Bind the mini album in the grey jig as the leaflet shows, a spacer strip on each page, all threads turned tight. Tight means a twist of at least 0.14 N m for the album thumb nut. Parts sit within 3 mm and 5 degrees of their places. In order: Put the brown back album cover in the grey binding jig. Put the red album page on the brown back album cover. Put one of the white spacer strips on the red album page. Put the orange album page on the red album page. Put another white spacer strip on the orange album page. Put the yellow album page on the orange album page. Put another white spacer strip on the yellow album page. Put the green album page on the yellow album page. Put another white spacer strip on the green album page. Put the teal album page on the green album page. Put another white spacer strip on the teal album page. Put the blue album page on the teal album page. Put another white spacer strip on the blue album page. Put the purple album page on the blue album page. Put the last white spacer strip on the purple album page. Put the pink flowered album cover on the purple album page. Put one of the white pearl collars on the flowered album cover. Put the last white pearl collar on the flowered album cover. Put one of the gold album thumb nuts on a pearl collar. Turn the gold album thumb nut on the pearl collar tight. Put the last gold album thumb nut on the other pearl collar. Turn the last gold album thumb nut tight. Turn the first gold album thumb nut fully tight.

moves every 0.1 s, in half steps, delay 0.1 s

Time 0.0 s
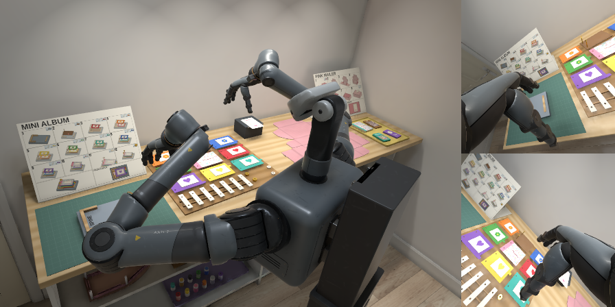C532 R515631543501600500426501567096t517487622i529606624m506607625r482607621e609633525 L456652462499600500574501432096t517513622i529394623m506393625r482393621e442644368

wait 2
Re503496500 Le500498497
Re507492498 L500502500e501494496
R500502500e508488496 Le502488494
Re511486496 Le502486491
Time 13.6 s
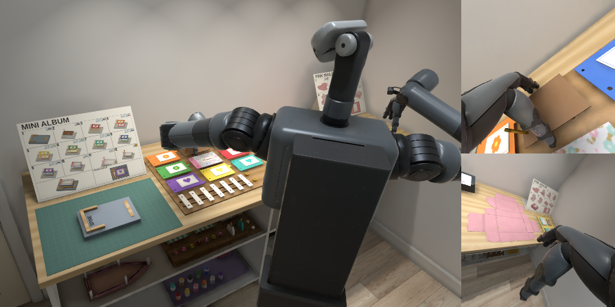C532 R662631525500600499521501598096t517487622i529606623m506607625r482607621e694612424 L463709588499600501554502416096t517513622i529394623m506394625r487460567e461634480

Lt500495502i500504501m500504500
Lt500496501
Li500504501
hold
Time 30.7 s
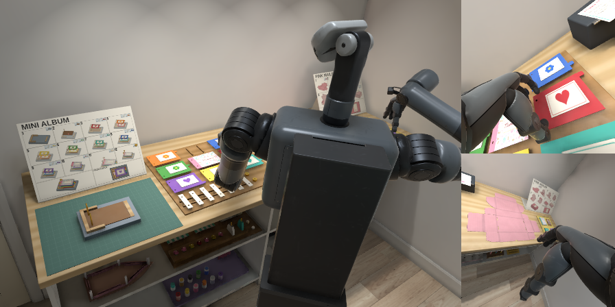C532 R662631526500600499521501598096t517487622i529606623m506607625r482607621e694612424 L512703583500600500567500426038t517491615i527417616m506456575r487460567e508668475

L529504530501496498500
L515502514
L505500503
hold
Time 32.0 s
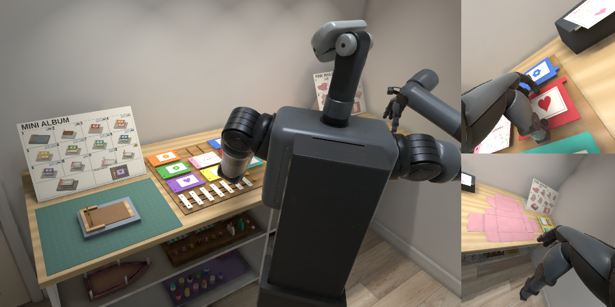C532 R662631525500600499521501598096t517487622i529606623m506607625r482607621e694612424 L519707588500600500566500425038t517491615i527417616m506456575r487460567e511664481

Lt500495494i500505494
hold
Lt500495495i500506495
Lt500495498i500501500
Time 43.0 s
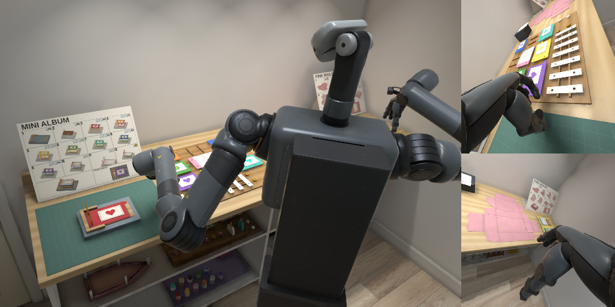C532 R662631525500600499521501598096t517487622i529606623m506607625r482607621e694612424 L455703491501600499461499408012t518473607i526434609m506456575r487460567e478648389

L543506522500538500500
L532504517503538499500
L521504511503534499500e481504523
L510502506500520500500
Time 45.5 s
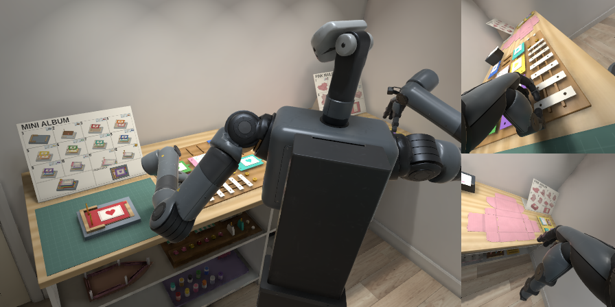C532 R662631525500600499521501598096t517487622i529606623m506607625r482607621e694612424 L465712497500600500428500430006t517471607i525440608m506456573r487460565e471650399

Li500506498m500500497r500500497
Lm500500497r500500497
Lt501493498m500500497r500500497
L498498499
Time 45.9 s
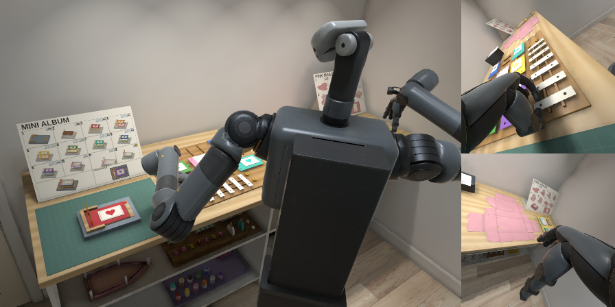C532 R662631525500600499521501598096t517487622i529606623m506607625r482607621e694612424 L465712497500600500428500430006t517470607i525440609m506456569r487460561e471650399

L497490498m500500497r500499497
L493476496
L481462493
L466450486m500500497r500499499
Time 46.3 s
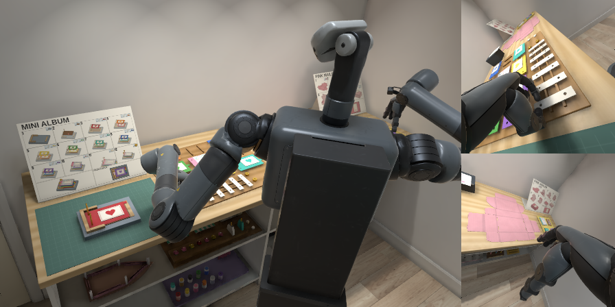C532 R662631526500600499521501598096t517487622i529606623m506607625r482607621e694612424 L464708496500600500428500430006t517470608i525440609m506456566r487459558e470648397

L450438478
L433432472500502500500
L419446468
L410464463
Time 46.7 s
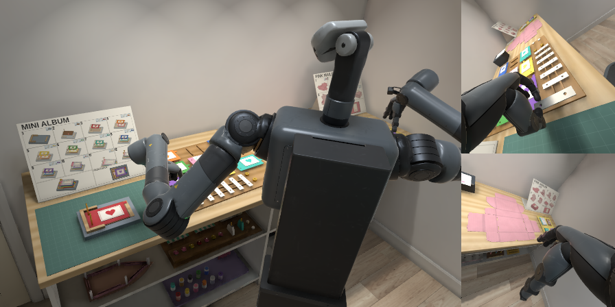C532 R662631525500600499521501598096t517487622i529606623m506607625r482607621e694612424 L451695491500600500428500430006t517470608i525440609m506456563r487458557e466643395

L406482462
L402492460500502500500
L401496462
L401498462
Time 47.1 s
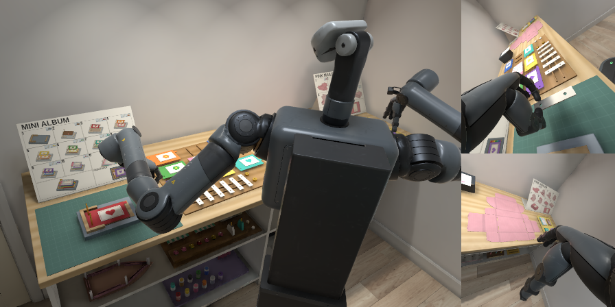C532 R662631525500600499521501598096t517487622i529606623m506607625r482607621e694612424 L433692483501600500428501431006t517470608i525440609m506456563r487458557e463640397

L402500460
L402500460499502502500
L402498460
L406500462
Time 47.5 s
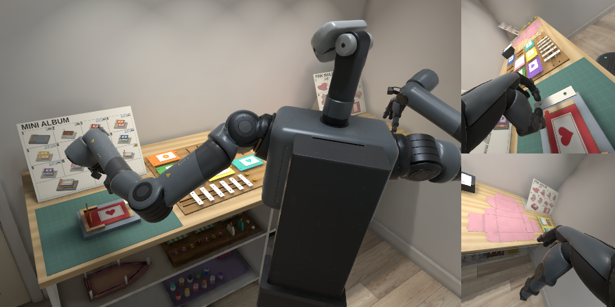C532 R662631525500600499521501598096t517487622i529606623m506607625r482607621e694612424 L411692474501600500427501432006t517470608i525440609m506456563r487458557e457637403

L417500467502500501500
L430500473
L451500481499502502500
L468500487
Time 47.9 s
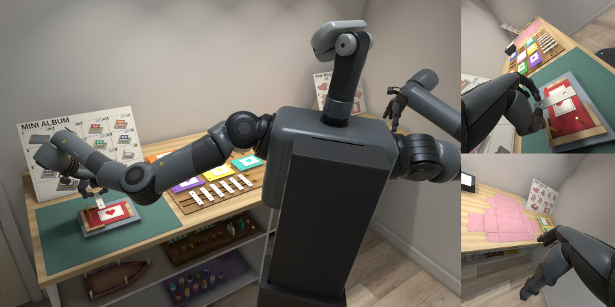C532 R661631525500600499521501598096t517487622i529606623m506607625r482607621e694612424 L393692466501600501427501432006t517470608i525440609m506456563r487458557e450632414

L484500492
hold
hold
hold
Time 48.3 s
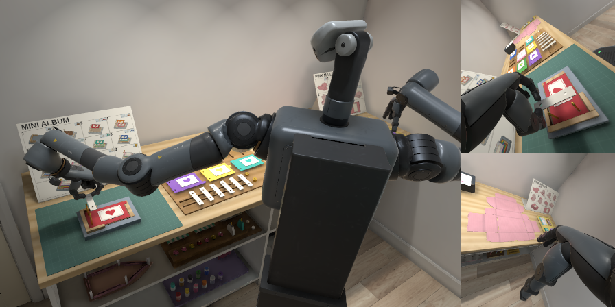C532 R662631525500600499521501598096t517487622i529606623m506607625r482607621e694612424 L388692464500600500426500433006t517470608i525440609m506456563r487458557e448630418

L497506498
L494512494
L489516491
L487518490
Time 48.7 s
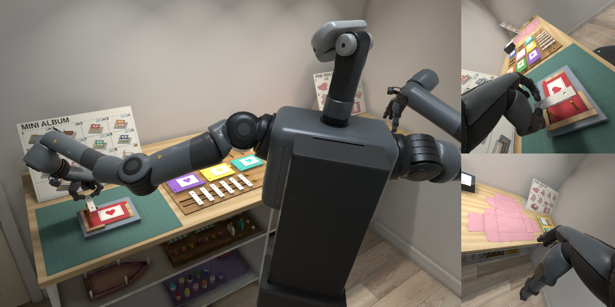C532 R662631525500600499521501598096t517487622i529606623m506607625r482607621e694612424 L388693464500600500426500432006t517470608i525440609m506456563r487458557e447630419

L493516493
L497510498
L499506502
L501504503
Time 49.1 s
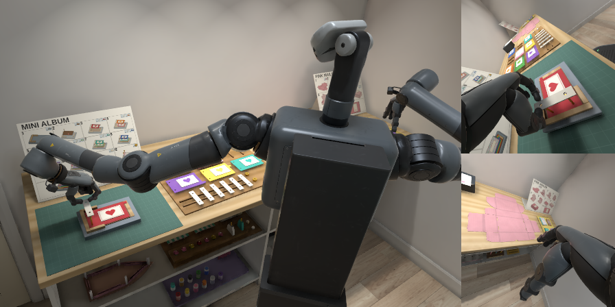C532 R661631525500600499521501598096t517487622i529606623m506607625r482607621e694612424 L386696462500600500426500433006t517470608i525440609m506456563r487458557e447630422

hold
L500502500
hold
L499500497
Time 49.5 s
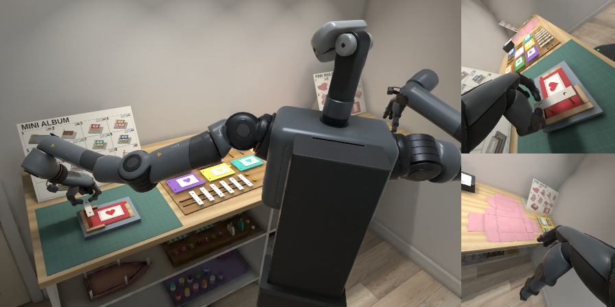C532 R662631525500600499521501598096t517487622i529606623m506607625r482607621e694612424 L386697463500600500426500433006t517470608i525440609m506456563r487458557e447631423

L501500498
L503502499
L502506501
L500508500t501494498i500507496m500499500r500499499
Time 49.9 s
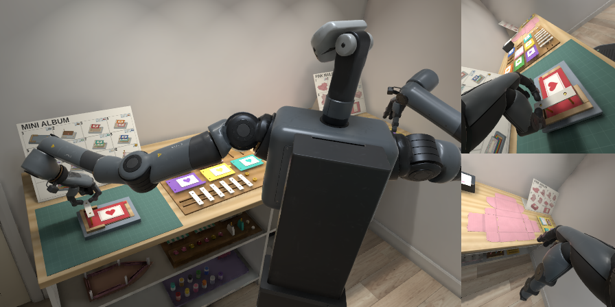C532 R662631525500600499521501598096t517487622i529606623m506607625r482607621e694612424 L386697462500600500426500433006t517470608i525440609m506456563r487458557e447631422

hold
hold
hold
L500508500
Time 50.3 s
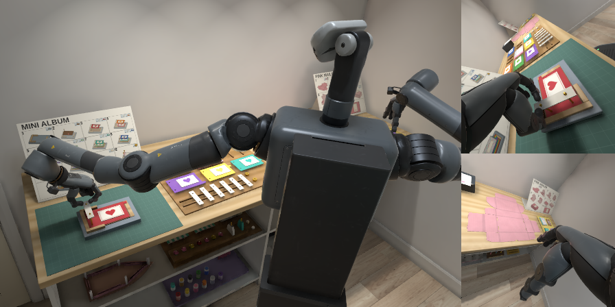C532 R661631525500600499521501598096t517487622i529606623m506607625r482607621e694612424 L386698462500600500426500432006t517470608i525440609m506455563r486457556e447631423

L500516500
L499526502
L499532502
L500532500
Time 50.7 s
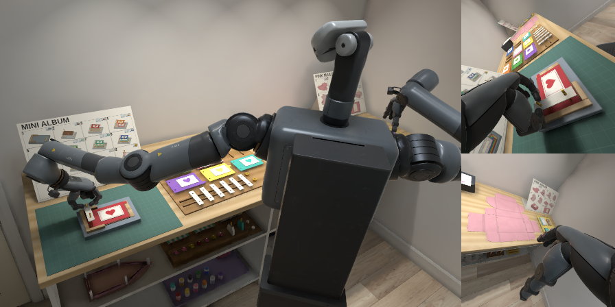C532 R662631525500600499521501598096t517487622i529606623m506607625r482607621e694612424 L386702463500600500426500433006t517471608i525440609m506455563r486457556e447632425

L500526500
L500518500
L500512500t501495498i500504498
Lt500498499i500502499
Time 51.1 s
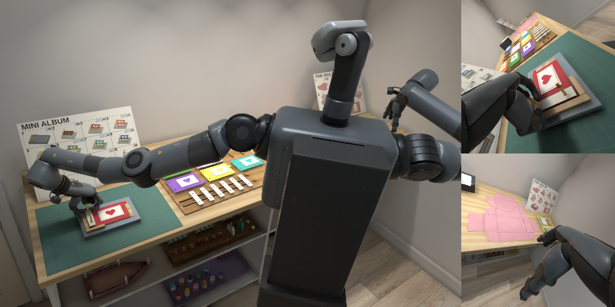C532 R662631525500600499521501598096t517487622i529606623m506607625r482607621e694612424 L386708463500600500426500433006t517471608i525440609m506455563r486457556e446633430

Lt500501500i500499500
Lt500502500
Lt500503500i500497500
Lt500504500i501494500m500501504r500501503
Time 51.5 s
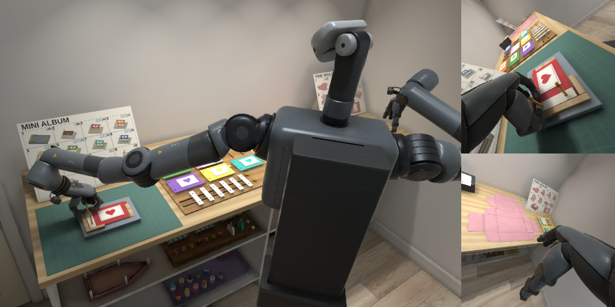C532 R662631525500600499521501598096t517487622i529606623m506607625r482607621e694612424 L386708463500600500426500433008t517472608i525440609m506455563r486457556e446633431

Lt500502500m500500506r500501505
Lm500500506r500501505
Lm500500506r500501505
Lm500500505r500501505
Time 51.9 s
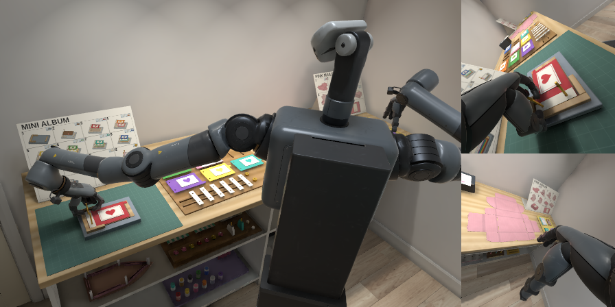C532 R662631525500600499521501598096t517487622i529606623m506607625r482607621e694612424 L386708463500600500426500433013t517474608i526434609m506455569r487458561e446633431

Lm500501504r500501504
Lr500501503
Lm500500502
L500498500m500500501
L501482498
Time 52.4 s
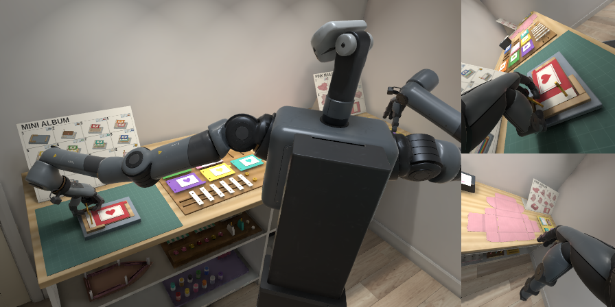C532 R662631525500600499521501598096t517487622i529606623m506607625r482607621e694612424 L386708463500600500426500433013t517474608i526434609m506456574r487460566e446633431

L501464498
L504444500
L514434508t500502499i500497500e507488443
L540446527500496500500t500508501i501491501e515500431
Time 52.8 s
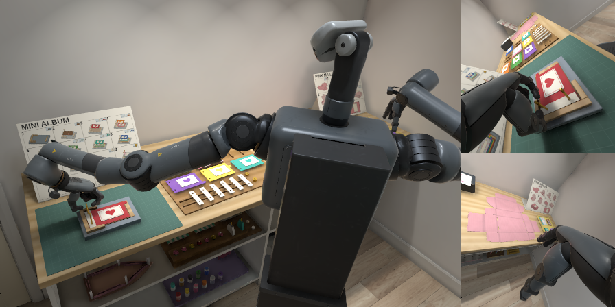C532 R661631525500600499521501598096t517487622i529606623m506607625r482607621e694612424 L386701463500600500426500433013t517474608i526434609m506456575r487460567e447632424

L565470543500490500500t500511502i501486503
L578492556500480500500t500514507i501486507
L580506564501470498500t500509505
L581514567501466498500t500506504
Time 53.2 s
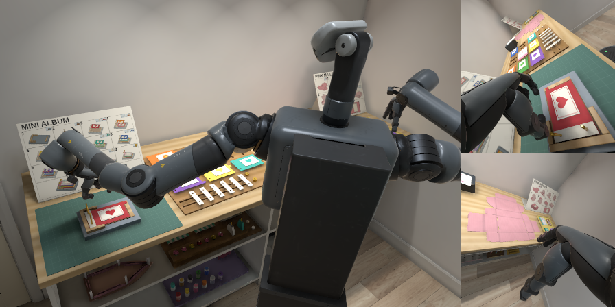C532 R662631525500600499521501598096t517487622i529606623m506607625r482607621e694612424 L398693472499600499432499427030t517485611i527420613m506456575r487460567e453635409

L581516570501466498500
L580514569501466498500
L580516569501466498500
L580516569500466500500
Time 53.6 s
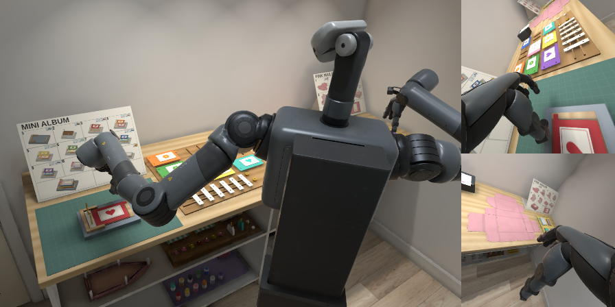C532 R661631525500600499521501598096t517487622i529606623m506607625r482607621e694612424 L418696489500600499456499410038t517491615i527416616m506456575r487460567e463644401

L580516569500466500500
L580516569500466500500
L578516568503466499500
L578514568503466499500
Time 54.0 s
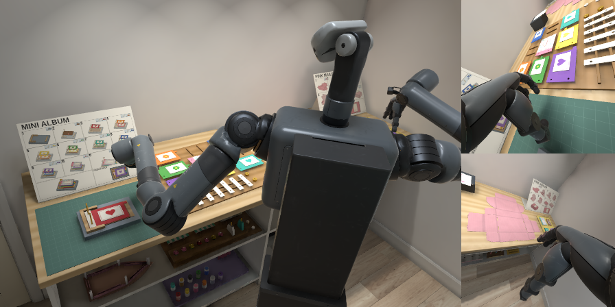C532 R662631525500600499521501598096t517487622i529606623m506607625r482607621e694612424 L433699502500600499477499403038t517491615i527417616m506456575r487460567e467648401

L578514568500464500500
L574516570500464500500
L564514575500466500500e543558560
L531510586500466500500
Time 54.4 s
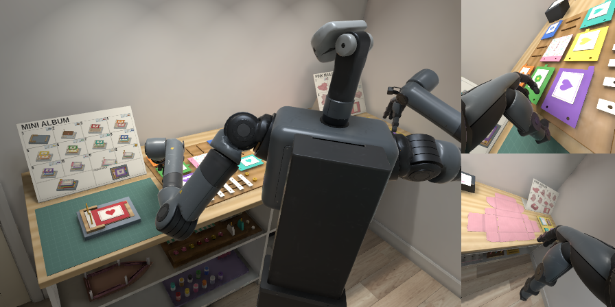C532 R662631525500600499521501598096t517487622i529606623m506607625r482607621e694612424 L451702518501600500503500400038t517491615i527417616m506456575r487460567e474658408

L497508592502466501500
L466506592502466501500
L448504590500466500500
L441502588499466502500
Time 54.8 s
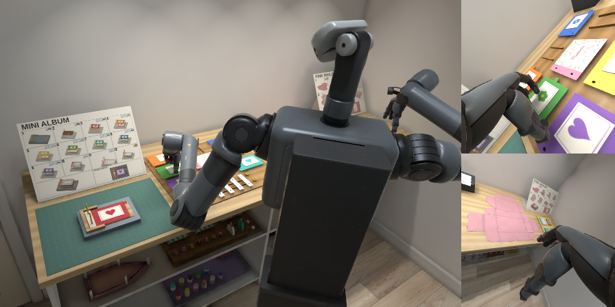C532 R662631525500600499521501598096t517487622i529606623m506607625r482607621e694612424 L452704538501600500528500404038t517491615i527417616m506456575r487460567e478667427

L442500586499464502500
L447500578500464500500
L455502564502466501500
L464502546501466503500
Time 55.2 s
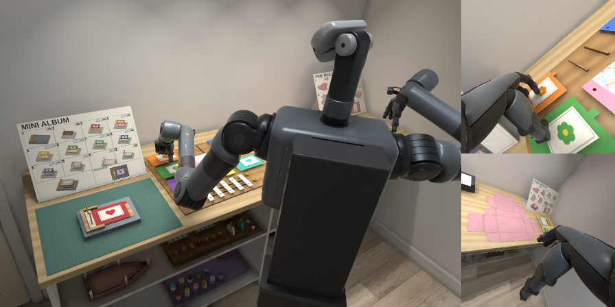C532 R662631526500600499521501598096t517487622i529606623m506607625r482607621e694612424 L441704557501600500551499414038t517491615i527417616m506456575r487460567e478667450

L475502529501468503500
L487502513500480500500
L495502504500492500500
L497500498
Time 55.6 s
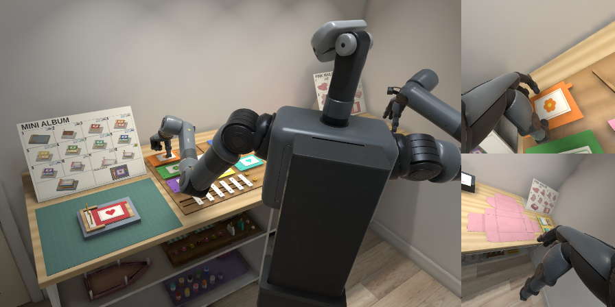C532 R662631526500600499521501598096t517487622i529606623m506607625r482607621e694612424 L436704564501600500568500427038t517491615i527417616m506456575r487460567e480665461

hold
L498502499
L502508501500502500500
L502516504500504500500
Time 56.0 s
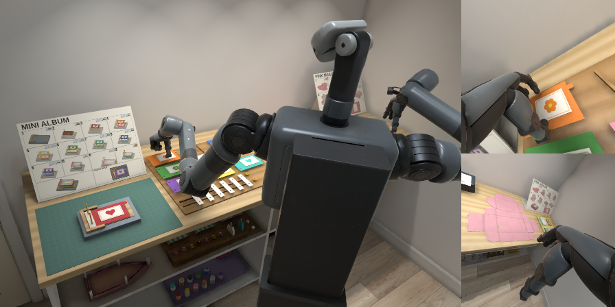C532 R662631525500600499521501598096t517487622i529606623m506607625r482607621e694612424 L435704564500600500569500427038t517491615i527417616m506456575r487460567e480665461

L502526504500504500500
L503530502500504500500
L502524501
L500516500
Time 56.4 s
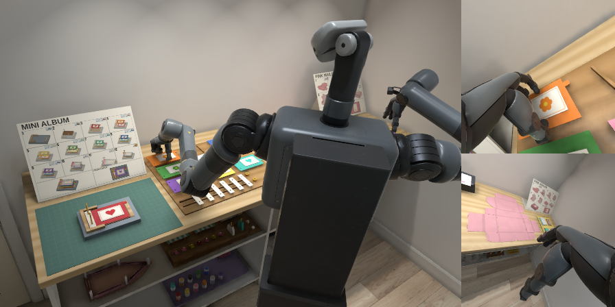C532 R662631525500600499521501598096t517487622i529606623m506607625r482607621e694612424 L436709565500600500567500426038t517491615i527417616m506456575r487460567e481666461

Lt500494493i500505493
L500516500
Lt500495495i500505495
Lt500498499i500499502
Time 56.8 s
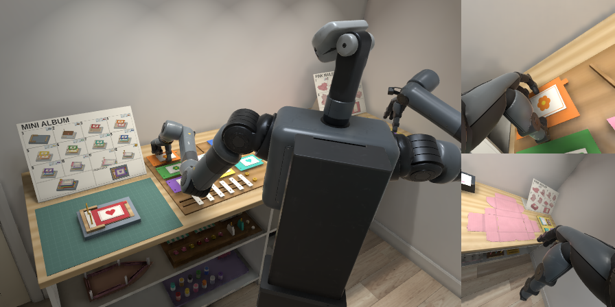C532 R662631525500600499521501598096t517487622i529606623m506607625r482607621e694612424 L436710565500600500566500425031t517486609i527421610m506456575r487460567e481666461

Li500503501m500500499
Lt500497500i499505499m500500497r500500498
Lr500500497
Lm500500497
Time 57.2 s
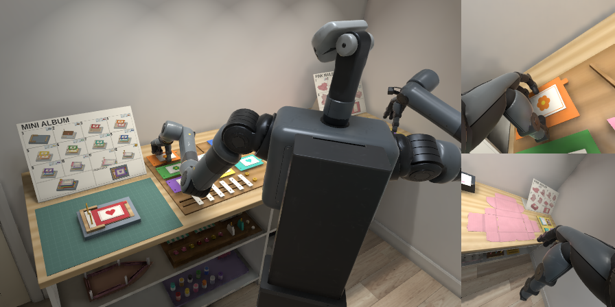C532 R662631525500600499521501598096t517487622i529606623m506607625r482607621e694612424 L436710565500600501566500425030t517485608i527421610m506456574r487460566e481666461

Lm500500497r500500497
Lm500500497
Lm500500497r500499498
L501498498
